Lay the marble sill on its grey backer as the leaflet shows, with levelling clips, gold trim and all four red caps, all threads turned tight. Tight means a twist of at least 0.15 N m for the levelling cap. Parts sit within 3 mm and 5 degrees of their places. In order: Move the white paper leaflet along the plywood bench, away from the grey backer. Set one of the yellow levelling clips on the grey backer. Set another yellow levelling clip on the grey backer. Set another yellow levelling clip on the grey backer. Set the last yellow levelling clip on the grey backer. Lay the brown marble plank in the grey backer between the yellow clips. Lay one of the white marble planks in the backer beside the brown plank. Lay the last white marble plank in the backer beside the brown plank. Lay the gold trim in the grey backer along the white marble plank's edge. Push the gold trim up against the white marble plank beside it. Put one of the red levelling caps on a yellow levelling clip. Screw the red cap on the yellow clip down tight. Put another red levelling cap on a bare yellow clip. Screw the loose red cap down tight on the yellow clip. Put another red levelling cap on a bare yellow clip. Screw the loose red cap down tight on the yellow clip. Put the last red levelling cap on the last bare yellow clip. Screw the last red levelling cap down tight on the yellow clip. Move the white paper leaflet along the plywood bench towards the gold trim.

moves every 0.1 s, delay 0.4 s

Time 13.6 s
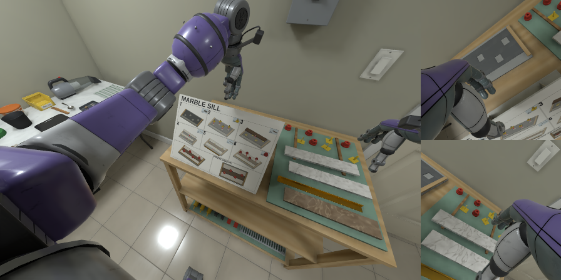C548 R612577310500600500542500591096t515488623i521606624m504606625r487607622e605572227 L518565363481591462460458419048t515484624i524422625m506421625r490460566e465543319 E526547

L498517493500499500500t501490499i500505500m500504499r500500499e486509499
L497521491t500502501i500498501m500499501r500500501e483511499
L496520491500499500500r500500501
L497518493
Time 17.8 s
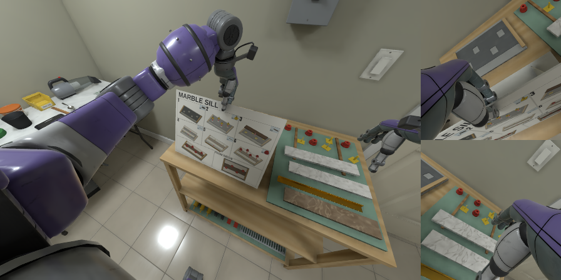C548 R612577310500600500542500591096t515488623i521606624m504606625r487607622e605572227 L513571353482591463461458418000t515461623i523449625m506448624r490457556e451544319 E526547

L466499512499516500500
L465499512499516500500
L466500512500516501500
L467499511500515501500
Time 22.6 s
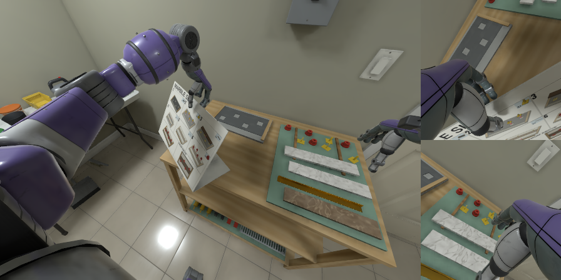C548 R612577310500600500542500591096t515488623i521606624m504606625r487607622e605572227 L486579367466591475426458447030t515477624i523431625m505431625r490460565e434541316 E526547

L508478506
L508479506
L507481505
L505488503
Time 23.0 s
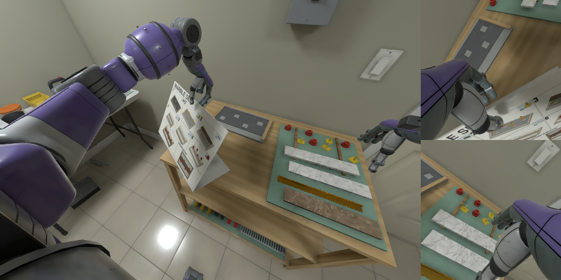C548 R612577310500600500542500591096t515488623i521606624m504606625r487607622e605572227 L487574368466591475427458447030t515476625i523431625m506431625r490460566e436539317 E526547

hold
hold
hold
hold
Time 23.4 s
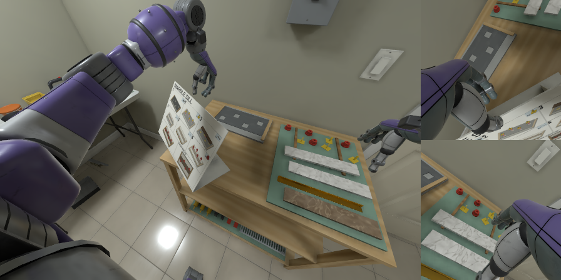C548 R612577310500600500542500591096t515488623i521606624m504606625r487607622e605572227 L490565371466591475426458447030t515476625i523431625m506431625r490460566e442534319 E526547

Ri499500500m500493500r500499500
Ri497500500m500467494r500480501
Ri495500500m501445473r501448487
Ri495500500m502449457r502437457
Rm502472461r502458447
Rm501491478r502486461
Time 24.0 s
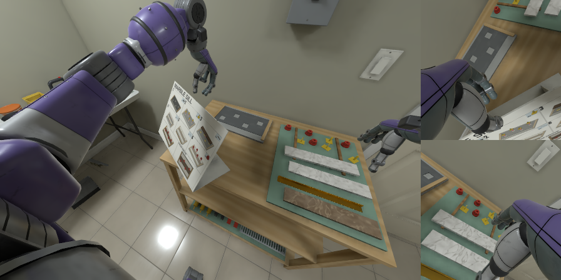C548 R612577310500600500542500591096t515488623i521606624m504605625r487606622e605572227 L491565371466591475426458447030t515476625i523431625m506431625r490460566e443533319 E526547

Rm500497491r501498486
Rm500500494r500500494
hold
hold
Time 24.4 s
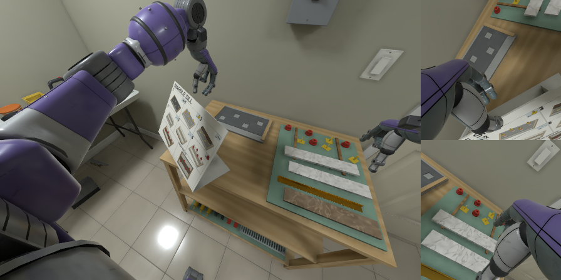C548 R612577310500600500542500591072t515488623i515605624m506545586r489541584e605572227 L491565371466591475426458447030t515476625i523431625m506431625r490460566e443533319 E526547

hold
hold
hold
hold
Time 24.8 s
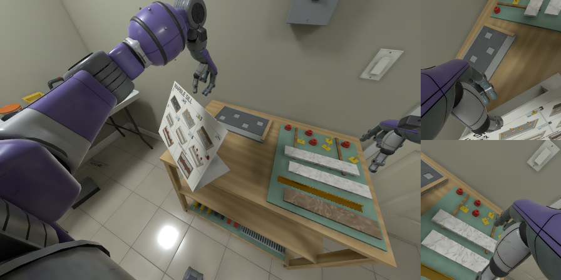C548 R612577310500600500542500591072t515488623i515605624m506544575r490540566e605572227 L491565371466591475426458447030t515476625i523431625m506431625r490460566e443533319 E526547

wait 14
L500483500
L500464500
L500449500
L500445499
L500450499
L500461500
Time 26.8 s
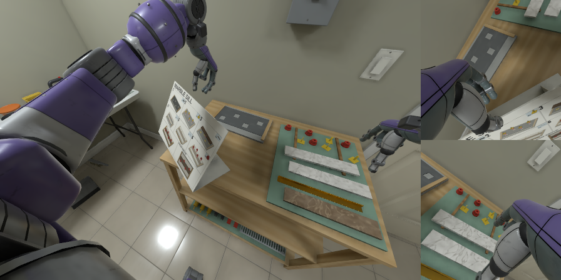C548 R612577310500600500542500591072t515488623i515605624m506544574r490540566e605572227 L491560371466591475426458447030t515476625i523431625m506431625r490460566e443532319 E526547

L500480500
L500493500
hold
hold
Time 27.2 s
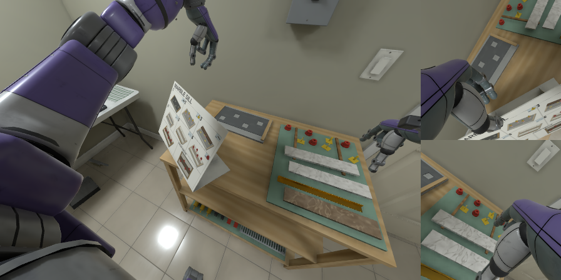C548 R612577310500600500542500591072t515488623i515605624m506544574r490540566e605572227 L491538371466591475426458447030t515476625i523431625m506431625r490460566e449519320 E526547

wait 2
B501499503
B503495512
B507489526
B511483541
B514478553
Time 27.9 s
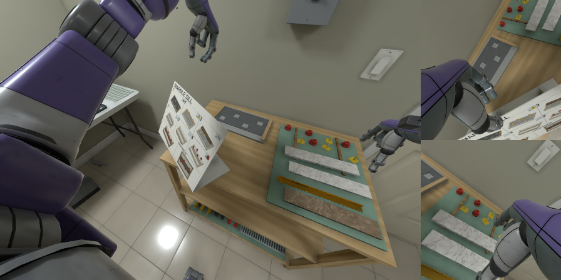C548 R612577310500600500542500591072t515488623i515605624m506544574r490540566e605572227 L490535371466591475426458447030t515476625i523431625m506431625r490460566e452516319 E526547

B517475562
B519472569
B521471574
L501500501 B521471574
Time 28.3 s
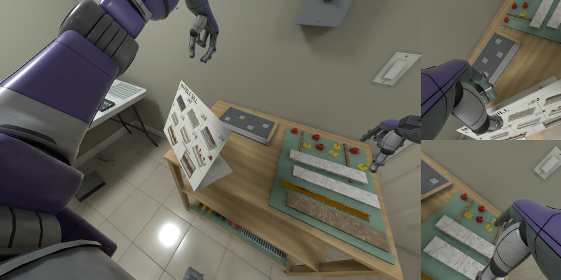C548 R612577310500600500542500591072t515488623i515605624m506544574r490540566e605572227 L491535371466591475426458447030t515476625i523431625m506431625r490460566e452516319 E526547

B519472569
B517475561
B514479552
B511484541
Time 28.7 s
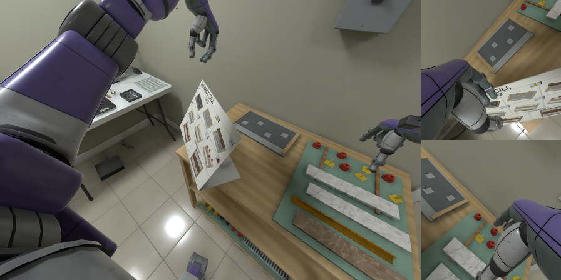C548 R612577310500600500542500591072t515488623i515605624m506544574r490540566e605572227 L490535371466591475426458447030t515476625i523431625m506431625r490460566e452516319 E526547

B507489527
B503495512
hold
hold
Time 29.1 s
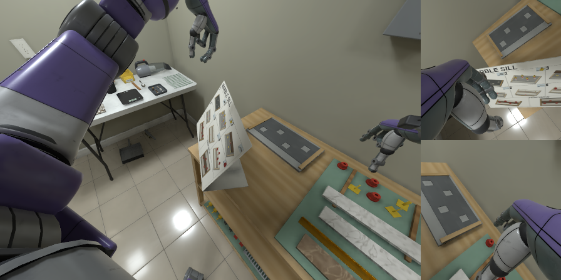C548 R612577310500600500542500591072t515488623i515605624m506544574r490540566e605572227 L490535371466591475426458447030t515476625i523431625m506431625r490460566e451516319 E526547

hold
hold
hold
hold
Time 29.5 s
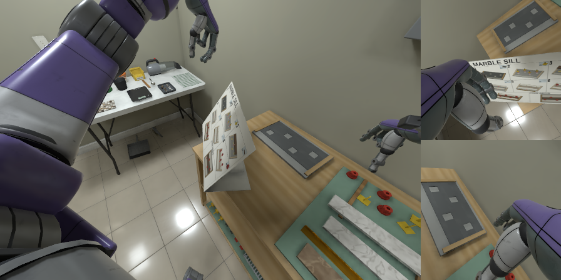C548 R612577310500600500542500591072t515488623i515605624m506544574r490540566e605572227 L490535371466591475426458447030t515476625i523431625m506431625r490460566e452516319 E526547

hold
hold
hold
R500499500 L500499500
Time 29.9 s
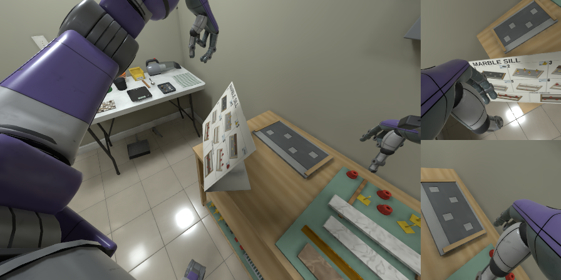C548 R612577310500600500542500591072t515488623i515605624m506544574r490540566e605572227 L490535371466591475426458447030t515476625i523431625m506431625r490460566e452516319 E526547

R500498500e502502503 L500498500e500502502
R500498500e504506505 Le501504503
Re505509508 Le501508505
Re506510510 L499497499e502508505
Re506511511 Le503509505
Re507512513 Le503507504
Re507512514 Le503504502
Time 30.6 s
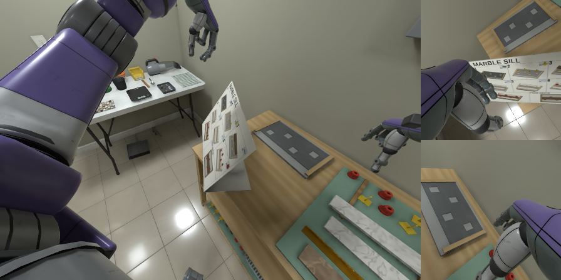C548 R612575308500600500542500591072t515488623i515605624m506544574r490540566e605572227 L490533370466591475426457447030t515476625i523431625m506431625r490460566e452515319 E526547

Re507513514 L500499500e503502501
Re506511514 L501498500e504500499
Re505511514 Le504501498
R500500500e505510513 L500499500e505501497
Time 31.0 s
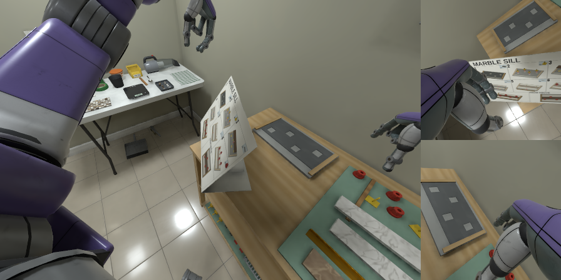C548 R610567304500600500542500591072t515488623i515605624m506544574r490540566e606569227 L488525366466591475426458447030t515476625i523431625m506431625r490460566e451511317 E526547

R500501500e504509512 L500501500e507502497
Re504507510 Le507501497
R500500500e505503505 L500500500e506500497
R500501500e505501501 Le505501497
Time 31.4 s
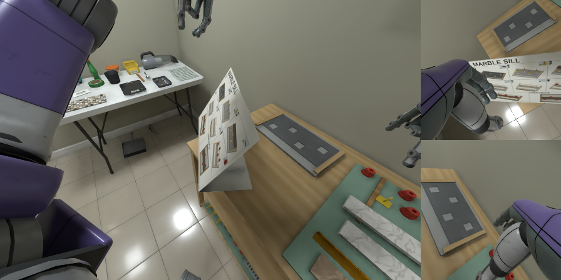C548 R608557301500600500542500591072t515488623i515605624m506544574r490540566e607564230 L486515362466591475426458447030t515476625i523431625m506431625r490460566e451501313 E526547

Re504500500 L500501500
hold
hold
hold
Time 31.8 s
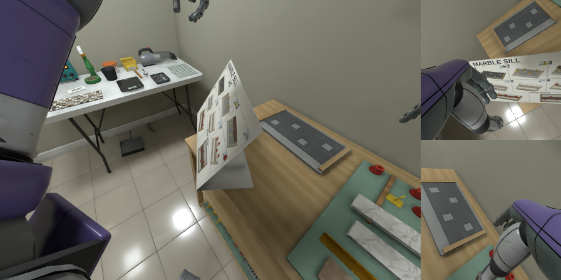C548 R607550299500600500542500591072t515488623i515605624m506544574r490540566e607559232 L485508360466591475426458447030t515476625i523431625m506431625r490460566e452494310 E526547

hold
hold
E492499
E471495
E439489
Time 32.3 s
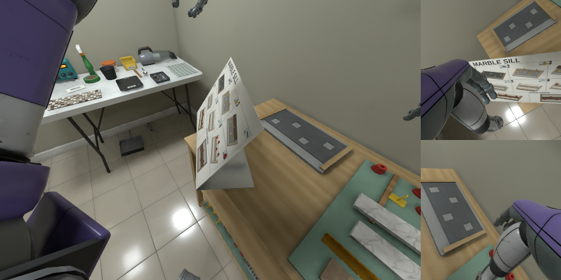C548 R607547298500600500542500591072t515488623i515605624m506544574r490540566e608557231 L485505359466591475426458447030t515476625i523431625m506431625r490460566e453493309 E526547

E405483
E377478
E362476
E358475
E371477
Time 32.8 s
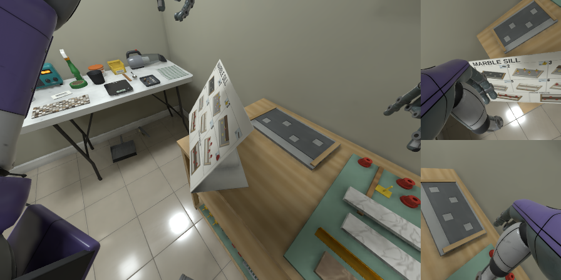C547 R599548308500600500533500594072t515488623i515605624m506544574r490540566e607558241 L472506357468591472432458440030t515476625i523431625m506431625r490460566e445493303 E521546

E396481
E431488
hold
hold
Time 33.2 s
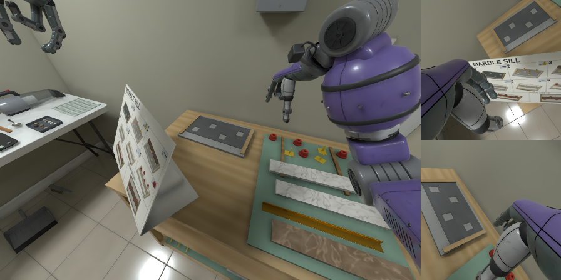C542 R540551345500600500478500598072t515488623i515605624m506544574r490540566e582560293 L406509319488591459474458413030t515476625i523431625m506431625r490460566e412496259 E489540

hold
hold
hold
hold
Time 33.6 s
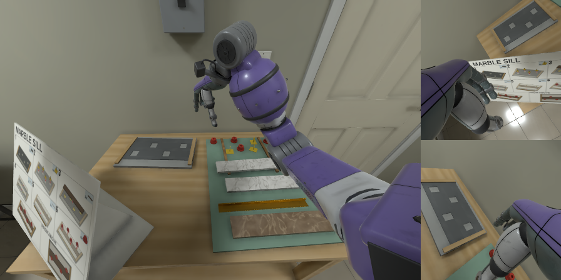C538 R493552350500600500444500583072t515488623i515605624m506544574r490540566e552562316 L378510277504591458507458410030t515476625i523431625m506431625r490460566e405498224 E468536

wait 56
R511508508500503500500t500502501i500492502e519499499
R523516517500505500500t500507502i500487502e538496497
R533523524500507500500t500512501i500484501e551493492
R537526527500509500500t500513501i500488500e550493488
R539528529500510500500i500490500
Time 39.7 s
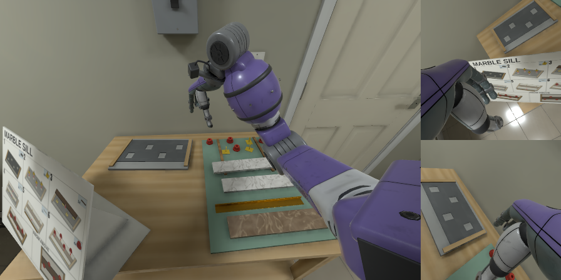C538 R491553349500600500443500582072t515488623i515605624m506544574r490540566e550562317 L377510275504591458509458410030t515476625i523431625m506431625r490460566e405498222 E467536

R540529529500510500500i500488500
R540529530500510500500t500504498i500488500
R540528530501510500500t500508499i500489500
R539527529501509500500t500510500i500488500e516507488
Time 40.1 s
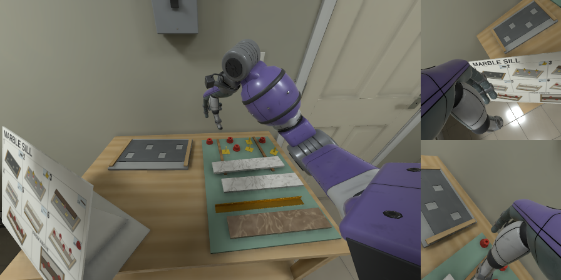C538 R503561359500600500452500588052t515499626i515588625m506544574r490540566e569560314 L377510275504591458509458410030t515476625i523431625m506431625r490460566e405498222 E467536

R540528529500509500500t500512500i500489500
R540528529500510500500t500511500i500494500
R539528529501510500500t500510500i500496500
R538528528501510500500t500511500
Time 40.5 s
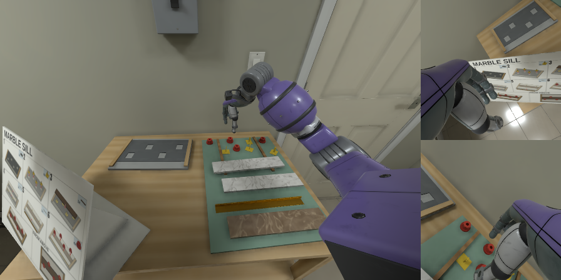C538 R520574372500600500465500594037t515507624i515575626m506544574r490540566e581561308 L377510275504591458509458410030t515476625i523431625m506431625r490460566e405498222 E467536

R537527527501509500500t500501500i500497499
R531522523500507500500t501510498i502488497m500500499r500500499
R523517518500506499500t500502500i499500500m500500501r501500500
R512509510t500504500i499503501r500500501
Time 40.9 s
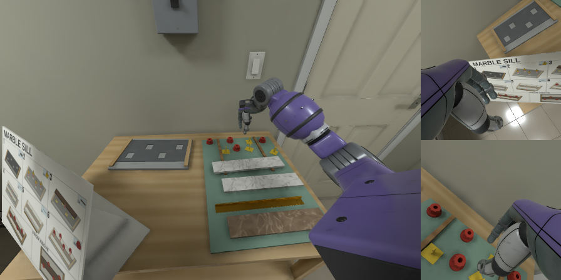C538 R537586385500600500479500598019t515520624i515565626m506544574r490540566e585563305 L377510275504591458509458410030t515476625i523431625m506431625r490460566e405497222 E467536

R503503503t500504499i500500499m500499500r500500501
Rt500502500i500503500 L500500500
hold
R499502500t499499501i499504501
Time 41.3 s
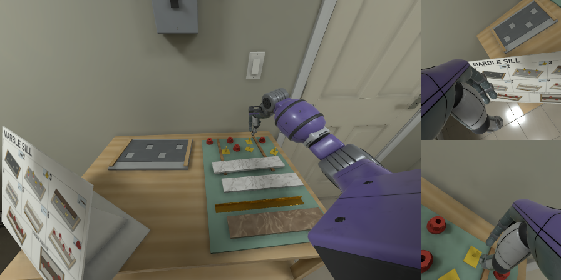C538 R551596396500600499490500600007t516529624i516558624m506544574r490540565e584564305 L377510275504591458509458410030t515476625i523431625m506431625r490460566e405497222 E467536

R496511499
R494520498501501500500m500501500
R495523498
R497520499
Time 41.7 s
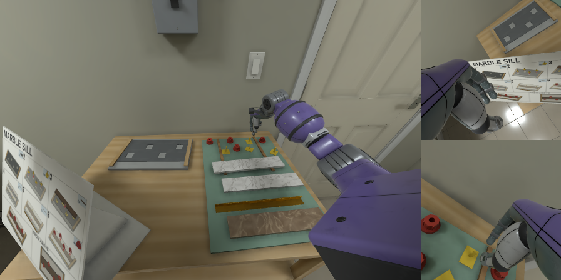C538 R552596397500600500491500600007t516530624i516562625m506543574r490540566e584564305 L377510275504591458509458410030t515476625i523431625m506431625r490460566e405497222 E467536

R500511500
hold
hold
hold
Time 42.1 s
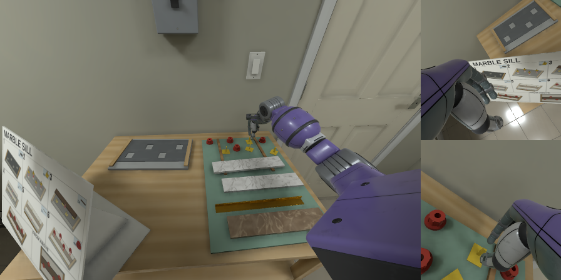C538 R550603396500600501492499600009t515530624i515563625m506544574r490540566e583567304 L377510275504591458509458410030t515476625i523431625m506431625r490460566e405497222 E467536

Rt500506500i500496500
hold
Ri500496500
Rt500505500i500496500
Rt500505500i500496500
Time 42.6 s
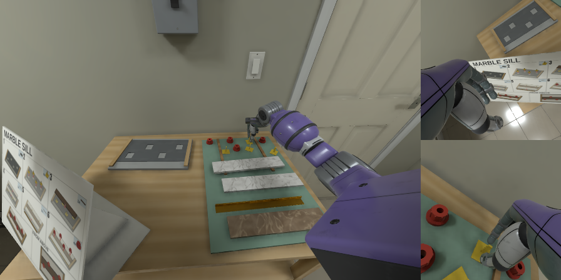C538 R550606396500600501492499600009t515530624i515563625m506544574r490540566e583569303 L377510275504591458509458410030t515476625i523431625m506431625r490460566e405497222 E467536

Rt500505500i501495500
Rt500505500i501495500
Rt500504500i501495500
Rt500504499i500497499
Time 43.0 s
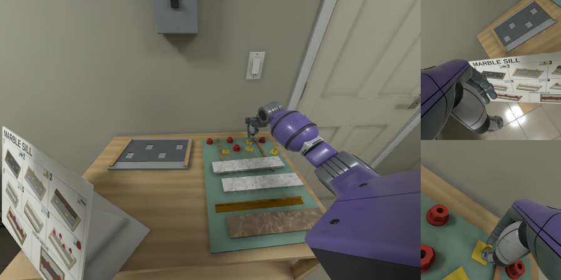C538 R550606396500600501492499600001t515536625i516559625m506544574r490540566e583569303 L377510275504591458509458410030t515476625i523431625m506431625r490460566e405497222 E467536

Rt501508497i501493497m500500498r500500498
Rt501512495i501489495m500500497r500500497
Ri502489495m500500497
R499498500t501512496i502488496m500500497r500500497
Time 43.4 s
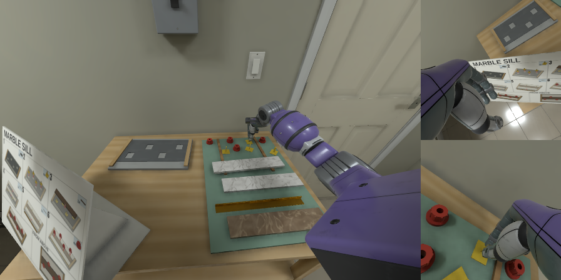C538 R550606396500600501492499600000t515540625i516555626m506544574r490540566e583568304 L377510275504591458509458410030t515476625i523431625m506431625r490460566e405497222 E467536

R500494500499500500500i502489496m500500497r500500497
R500488500m500500497
R500481500m500500497r500500497
R500475500
